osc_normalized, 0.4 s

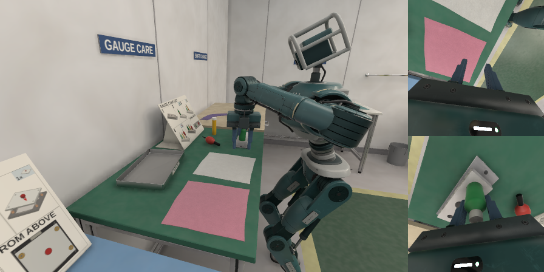R 335 -185 930, 12 -13 -98, 71 70 0, 41. L 360 331 1051, 1 -1 -100, -100 0 -1, 41. Base. Camera 398 1014 1324, 14 -93 -33, -99 -14 -1

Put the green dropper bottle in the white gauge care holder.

[0.000, -0.001, -0.061, 0.000, 0.000, 0.000, 0.44, 0.000, 0.000, 0.000, 0.000, 0.000, 0.000, 0.26, 0.000, 0.000, 0.000]
